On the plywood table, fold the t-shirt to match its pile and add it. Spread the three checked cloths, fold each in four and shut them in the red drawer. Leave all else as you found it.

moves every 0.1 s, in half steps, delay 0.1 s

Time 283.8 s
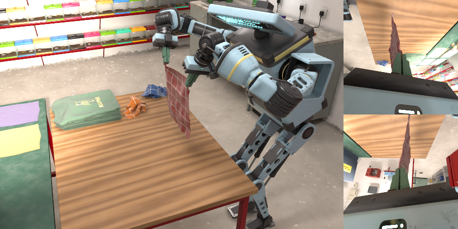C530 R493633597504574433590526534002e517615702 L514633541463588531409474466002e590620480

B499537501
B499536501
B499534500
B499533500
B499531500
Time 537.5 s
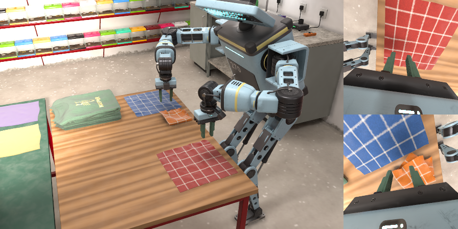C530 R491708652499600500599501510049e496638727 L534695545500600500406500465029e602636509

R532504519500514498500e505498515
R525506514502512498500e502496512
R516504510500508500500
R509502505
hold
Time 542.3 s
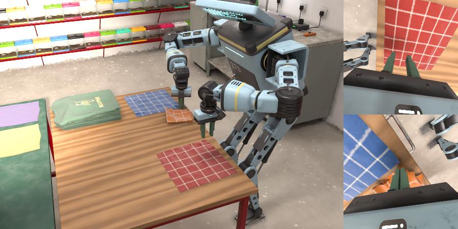C530 R510721658500600500600500490004e498647731 L534695545500600500406500465029e602636509

R486440490500518500500
R477440484500526500512
R470444477500530498500
R467448473500528498503e491468481
R465456471500524500500e491474473
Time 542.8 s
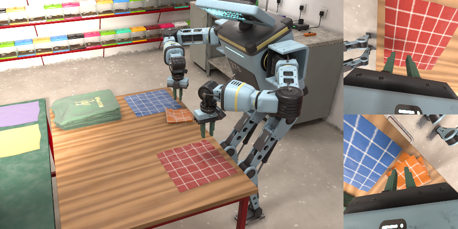C530 R504706653500600500595500468023e497639729 L534695545500600500406500465029e602636509

R462462468500522500503e493484471
R458466464500522500500e493484469
R455470463500520500500
R455476459500518500500
R455482461500518500504
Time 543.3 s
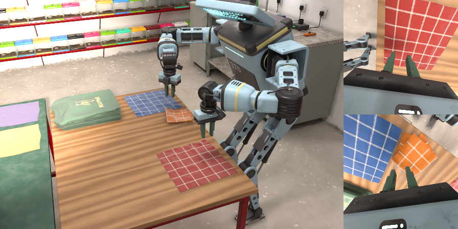C530 R492697643501600500587500450026e495635720 L534695545500600500406500465029e602636509

R463488470500514500500
R474492478498510502500
R488496488
hold
R500500500500500500500
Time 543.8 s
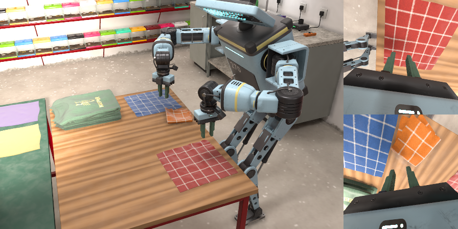C530 R486695638500600500582500443030e494635715 L534695545500600500406500465029e602636509

hold
R500502500500500500497
R503504495500504500500
R509508490500510500492
R513512484500518500500
R517518479500524500494
R518524475500528500500e500508476
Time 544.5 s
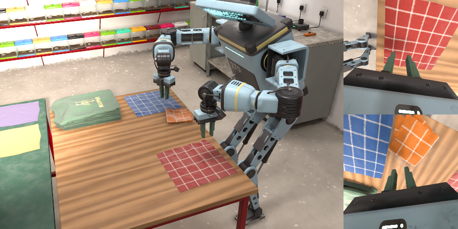C530 R488697635500600500576500435015e494636711 L534695545500600500406500465029e602636509

R520530474500528500494e500510474
R518532477500530500500
R516534477500530500500
R514534477498528500500
R517540479498526498492
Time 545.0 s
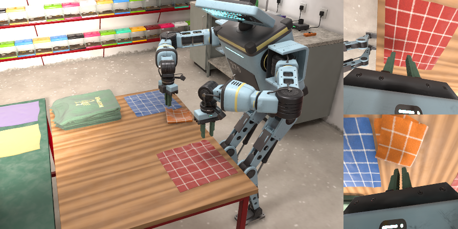C530 R493705629500600500556501417008e494641704 L534695545500600500406500465029e602637509

R515544479500524500500
R515550479500522500500
R510550484500520500500
R507546491500516500500e506520489
R502536498
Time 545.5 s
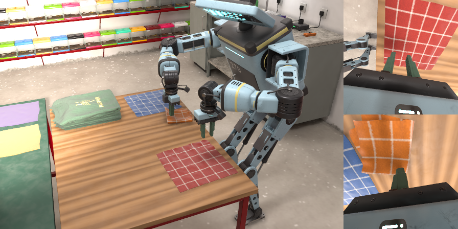C530 R497718624500600501537500407000e496648699 L534695545500600500406500465029e602636509

R500524500
R500514500
hold
R500500500
hold
hold
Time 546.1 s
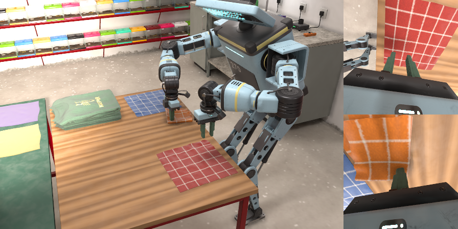C530 R497723624500600500535500406000e496650699 L534695545500600500406500465029e602636509

R500504500
R500508500
R500510500
R500510500
hold
hold
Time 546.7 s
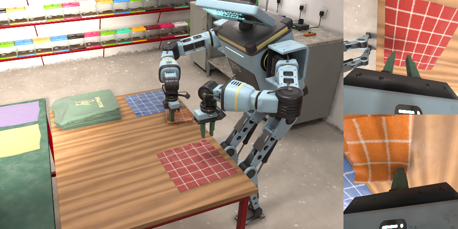C530 R497725624500600500535500406000e496651698 L534695545500600500406500465029e602636509

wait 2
R503500493
R504500487500498500500
R505502483500496500500
R506502485500494500500
R506500485500494500500
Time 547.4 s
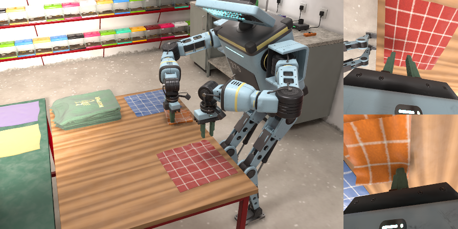C530 R498725621500600500537500407000e497652695 L534695545500600500406500465029e602636509

R504500485500496500500
hold
R502500498
hold
hold
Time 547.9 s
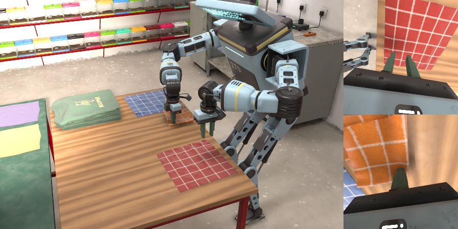C530 R498725619500600500539500408000e497652694 L534695545500600500406500465029e602636509

R501502494
R502504488
R503504479
R502502475
R503500471
R503502471
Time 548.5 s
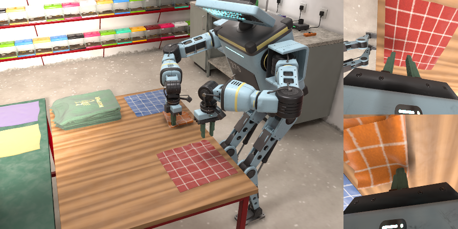C530 R499725614500600500539500408000e499653688 L534695545500600500406500465029e602636509

R503502471
R503500471e507496470
R503500471e507494470
R501500471
R502500477
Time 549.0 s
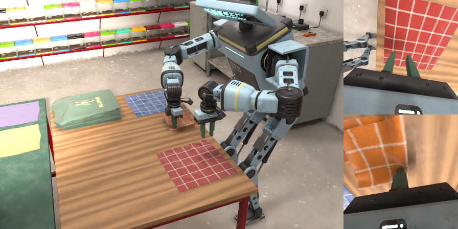C530 R500725606500600500539500408000e501652680 L534695545500600500406500465029e602636509

R501502484
R501502492
hold
hold
hold
R500486500500496500500
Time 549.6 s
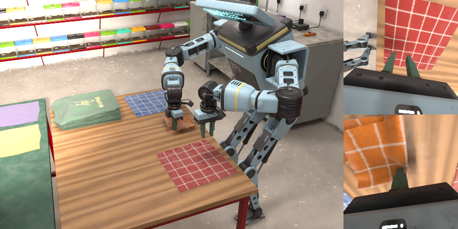C530 R500725603500600500539500408000e502652678 L534695545500600500406500465029e602636509

R500466500500494500510
R498448500500490500507
R498438502500484500504
R499432504500480500500
R497432507500480500508e489458510
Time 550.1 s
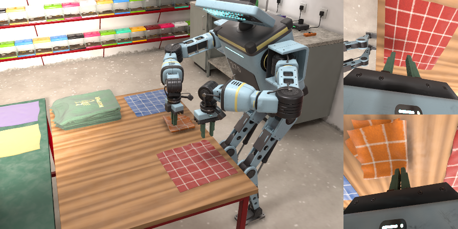C530 R500713603500600500548500413010e500646680 L534695545500600500406500465029e602636509

R495434509500480500500e490458512
R494436513500478500504e492462512
R494446511500482500500
R493460509500488500500
R499480504502494498500
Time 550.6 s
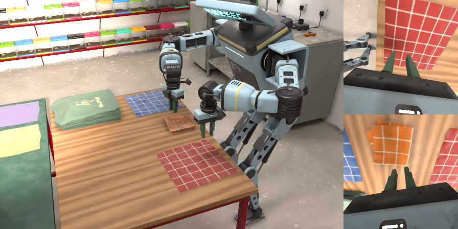C530 R498697606499600499563500423020e498637684 L534695545500600500406500465029e602636509

hold
R500500500
hold
hold
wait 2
B500503500
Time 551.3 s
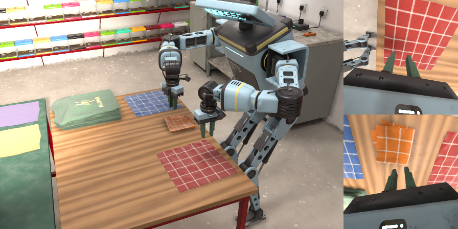C530 R498695606500600500565500424020e498636683 L534695545500600500406500465029e602636509

B500508500
B500512499
B500515499
B501519500
B501522500
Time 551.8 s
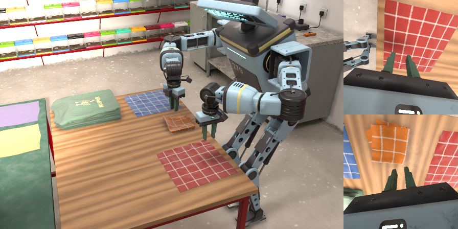C530 R500695601500600500564500423020e499636679 L536695540500600500406500465029e604636505

B501525499
B500528499
B500531499
B501533499
B501535499
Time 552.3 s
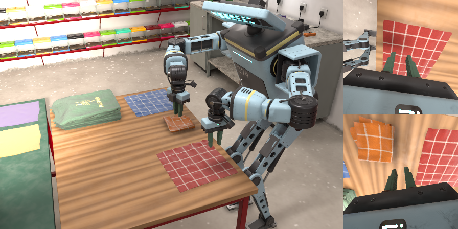C530 R505695586500600500564500423020e505636663 L541695524500600500406500465029e609636488

B501536499
B501537498
B501538498
B501538499
B501539499
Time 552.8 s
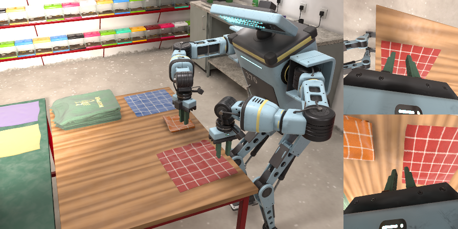C530 R511695569500600500564500423020e511636648 L547695507500600500406500466029e614636473

B501538499
B501537499
B501535499
B501534498
B501532499
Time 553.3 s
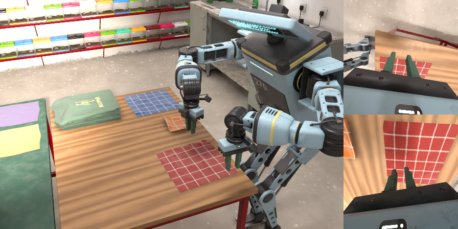C530 R517695550500600500563500423020e518636629 L553695488500600500406500466029e620636454

B500529499
B500526499
B501524499
B501521500
B500517500
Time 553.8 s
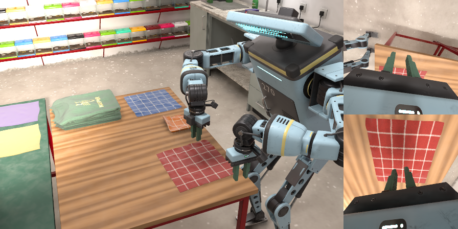C530 R522695537500600500563500422020e523636615 L557695474500600500406500467029e624636439

B500513499
B500509499
B500505500
hold
hold
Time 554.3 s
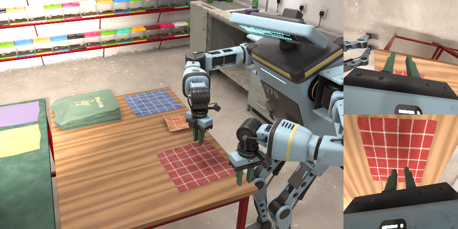C530 R524695532500600500563500422020e525636609 L559695469500600500406500467029e626636433

hold
hold
hold
R496500503500496500500 L496500503
R491500508500490500503 L491500508
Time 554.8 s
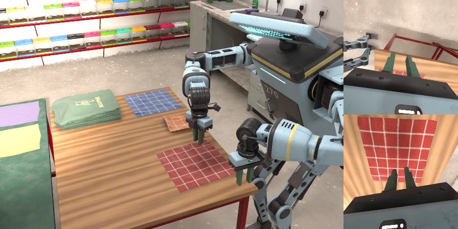C530 R524695532500600500563500423020e525636609 L559695470500600500406500467029e626636433

R484500511500482500500 L486500514500498500500
R478502514500476500500 L481502517
R472502517500472500500 L477502518500498500500
R472504517500472500500 L473502521
R472504517500472500500 L469502521500498500500
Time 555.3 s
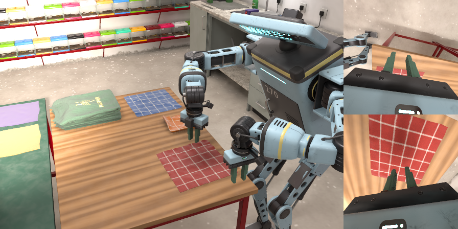C530 R518696536501600500579500439023e524637613 L553696474500600500406500465029e619637435

R470504515500472500504 L467504520
R468506515500470502500 L467504520500498500500
R468506515500470502500 L464504518
R468506517500472500500 L463504518500498502500
R468508517500472500503 L461506521500498502500
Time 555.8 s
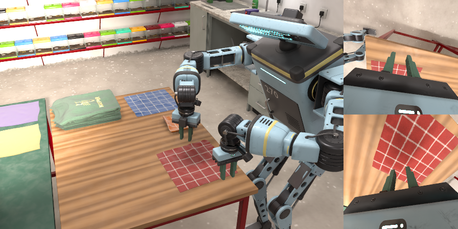C530 R509697540500600500593500463027e523638616 L544697480500600500407500464029e609638440

R468510515500472500500 L461506519500498500500
R468510515500472500500e499496506 L459506519500498500500
R468510515500470500500 L459508519
R466510514500470502500 L457510519
R464518516502472502500 L452514518
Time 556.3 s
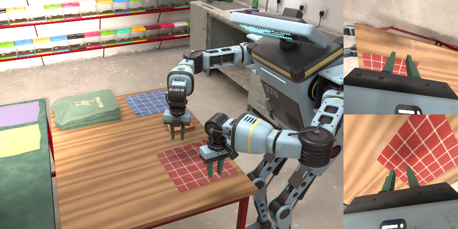C530 R500700545500600500600500490030e523638618 L532699485500600500407500462029e599640447

R462520514500472500500 L448518517
R464524514500472500500 L446524517e457506536
R462526514500470500500 L444526515e456506540
R462528514500470500500 L442528516
R462528513500472500500 L440530516
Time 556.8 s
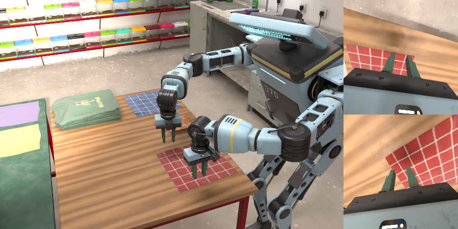C530 R491706549500600500599500515030e523641618 L519704489500600500407501462029e589642455

R464534512500474500500 L440534514
R463532510500474502500 L443532513
R473524509500480502500 L455524510
R483516505500486500500 L469518507
R490506502 L484508503
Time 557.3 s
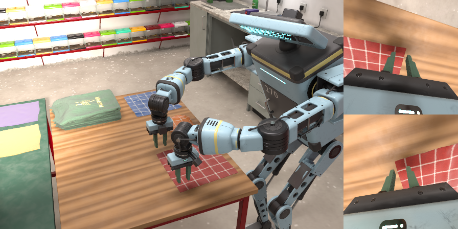C530 R482714552500600500593500537030e524645614 L504712493500600500407501462029e577647471

R496502501
hold
R500500500 L500500500
hold
R500506498 L500506500500498498500
R497514496502498498500 L500512498
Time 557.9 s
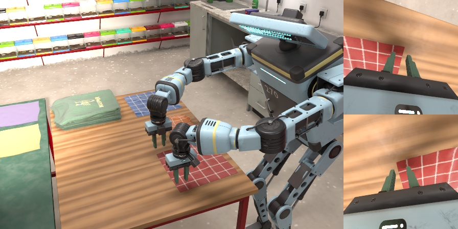C530 R481714552500600500592500538030e525646614 L504713493500600500407500462029e577647472

R497522494503498495500 L502520498501498496500
R497526494503498493500 L502524498503498493500
R497530496 L502526500
R498530500502500498500 L500526500502498498500
R500530500 L500528500
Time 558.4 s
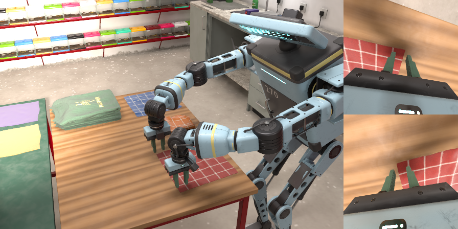C530 R481721551504600502592495539030e527650607 L504719493504600502408504461029e576651476

R500528500 L500528500
R500522500 L500524500
R500516500 L498518500
R500510500 L500510500
L500506500500500500503
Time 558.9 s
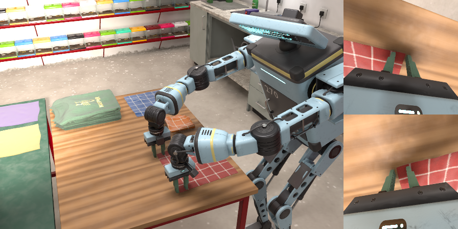C530 R481726551504600502592495539030e529653605 L504724493504600502408505460029e575653478

hold
hold
R500506500
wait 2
R502506502500500498496 L500506500500500498495
R504506501500500498492 L502506500500500498491
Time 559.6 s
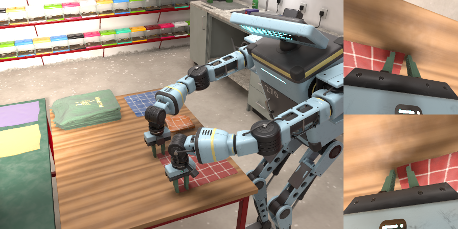C530 R481726551504600502592495539027e529653605 L504724493504600502408505460027e575653478

R505506503 L504504501
R505506503500500500492 L507504503500500500492
R507506503 L509504505
R505506503502500500497 L507506503502500500497
R505506503 L506506501
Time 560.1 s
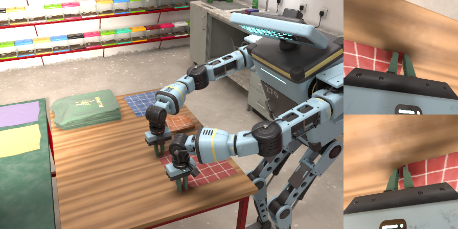C530 R482726551504600502592495539012e528653607 L505724493504600502408505460013e576653476

R505506503500500500497e495494507 L506506501500500498496
R507506503 L506506501
R505506503500500498497 L506506501500500498497
R505506505 L506506501
R505506505 L506506501500500500495e503494491
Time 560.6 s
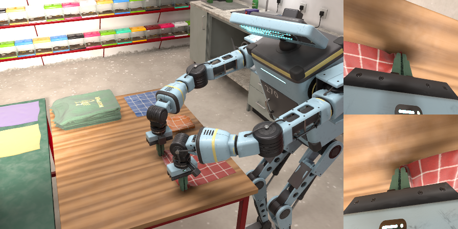C530 R483726551505600502592495539003e527652609 L506724494505600502408505460003e577653475

R505506505 L506506501
L506506499
R503506504
hold
hold
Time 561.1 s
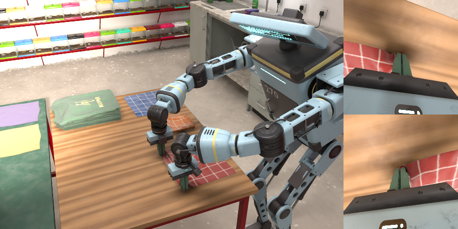C530 R484726552505600502592495539003e527652610 L507724494504600502408505460002e577652474

R503498504 L504498499
R507488505 L508488501500500498500
R511472506502500500500 L511472502502500498500
R516460510502500498500 L515462508502500498500
R520456511 L522458509
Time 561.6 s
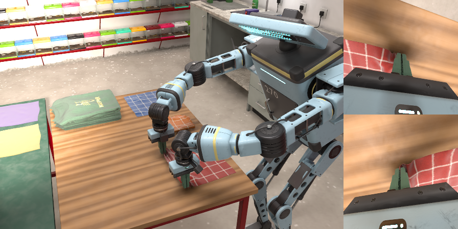C530 R486721553506600502592494539002e525649614 L509719495505600503408506460002e578650471

R524460512 L526460510500500498500
R529460515 L528460512
R531462517 L533462515
R533466517 L535464516
R535468516500500502500 L537468516500500500500
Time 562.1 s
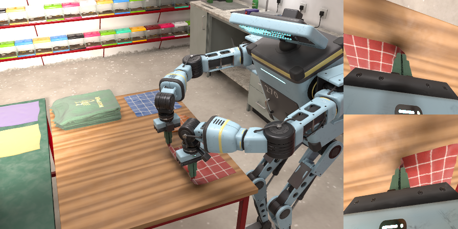C530 R494710557506600502592493539002e523644625 L517708499506600502408506460002e583645463

R537470518499500504500e495476541 L537472516499500504500
R538474520497500509500 L539474516497500509500
R540476520496500511500 L541476517496500511500e522480472
R542482519496500511500 L542478519494500511500
R540486520496500511500 L542484519494500511500
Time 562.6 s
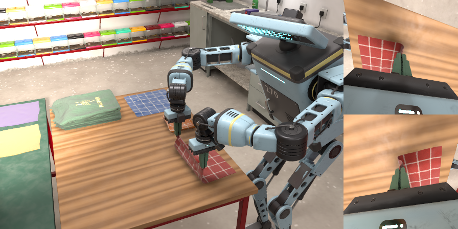C530 R505703561498600499592502540002e522639637 L528701504497600499408497460002e589641455

R540492520494500513500 L542492519496500511500
R540500520494500515500 L541500517494500513500
R540508520493500517500 L539508518493500517500
R540516520493500517500 L540516520491500518500
R539520518491500518500 L540520520491500518500
